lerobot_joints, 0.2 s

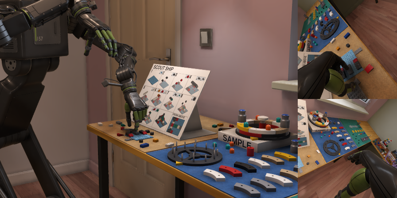R joints 75 43 -57 117 -125 99 -120, 492 -165 347, 0 0 -100, 100 0 0, 96, tips 15 -12 123, 21 106 124, 4 106 125, -13 107 122, -28 104 102. L joints 52 31 -82 93 36 -54 41, 482 64 36, -8 5 -100, -87 49 9, 23, tips 15 -21 124, 15 -73 125, 7 -44 74, -10 -40 66, -21 -39 59. Torso joints 469. Base. Camera 1265 -1253 416, -47 87 -17, 88 47 -1
{"right_j1.pos": 74.6, "right_j2.pos": 43.1, "right_j3.pos": -56.8, "right_j4.pos": 116.9, "right_j5.pos": -125.2, "right_j6.pos": 98.9, "right_j7.pos": -120.1, "right_grip.pos": 100, "right_thumb_x.pos": 14.9, "right_thumb_y.pos": -12.0, "right_thumb_z.pos": 123.1, "right_index_x.pos": 21.1, "right_index_y.pos": 105.6, "right_index_z.pos": 124.2, "right_middle_x.pos": 3.9, "right_middle_y.pos": 106.3, "right_middle_z.pos": 125.3, "right_ring_x.pos": -12.5, "right_ring_y.pos": 106.7, "right_ring_z.pos": 121.6, "right_little_x.pos": -28.2, "right_little_y.pos": 104.3, "right_little_z.pos": 102.2, "left_j1.pos": 52.4, "left_j2.pos": 31.0, "left_j3.pos": -82.2, "left_j4.pos": 92.9, "left_j5.pos": 36.2, "left_j6.pos": -54.4, "left_j7.pos": 41.3, "left_grip.pos": 24, "left_thumb_x.pos": 15.0, "left_thumb_y.pos": -20.9, "left_thumb_z.pos": 124.1, "left_index_x.pos": 14.7, "left_index_y.pos": -73.4, "left_index_z.pos": 125.2, "left_middle_x.pos": 6.6, "left_middle_y.pos": -44.1, "left_middle_z.pos": 73.5, "left_ring_x.pos": -9.6, "left_ring_y.pos": -40.0, "left_ring_z.pos": 65.9, "left_little_x.pos": -21.2, "left_little_y.pos": -39.3, "left_little_z.pos": 59.4, "t1.pos": 468.8, "forward.pos": 0.0, "left.pos": 0.0, "turn_left.pos": 0.0}

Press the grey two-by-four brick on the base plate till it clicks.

{"right_j1.pos": 74.5, "right_j2.pos": 43.1, "right_j3.pos": -56.8, "right_j4.pos": 116.9, "right_j5.pos": -125.3, "right_j6.pos": 98.9, "right_j7.pos": -120.1, "right_grip.pos": 100, "right_thumb_x.pos": 14.9, "right_thumb_y.pos": -12.0, "right_thumb_z.pos": 123.1, "right_index_x.pos": 21.1, "right_index_y.pos": 105.6, "right_index_z.pos": 124.3, "right_middle_x.pos": 3.9, "right_middle_y.pos": 106.3, "right_middle_z.pos": 125.3, "right_ring_x.pos": -12.6, "right_ring_y.pos": 106.7, "right_ring_z.pos": 121.6, "right_little_x.pos": -28.2, "right_little_y.pos": 104.3, "right_little_z.pos": 102.2, "left_j1.pos": 51.2, "left_j2.pos": 31.8, "left_j3.pos": -83.4, "left_j4.pos": 93.1, "left_j5.pos": 32.5, "left_j6.pos": -51.3, "left_j7.pos": 43.7, "left_grip.pos": 24, "left_thumb_x.pos": 14.3, "left_thumb_y.pos": -21.3, "left_thumb_z.pos": 124.1, "left_index_x.pos": 14.6, "left_index_y.pos": -73.2, "left_index_z.pos": 125.2, "left_middle_x.pos": 6.6, "left_middle_y.pos": -44.2, "left_middle_z.pos": 73.7, "left_ring_x.pos": -9.6, "left_ring_y.pos": -40.1, "left_ring_z.pos": 66.0, "left_little_x.pos": -21.0, "left_little_y.pos": -39.1, "left_little_z.pos": 59.2, "t1.pos": 469.4, "forward.pos": -0.1, "left.pos": 0.2, "turn_left.pos": 0.0}
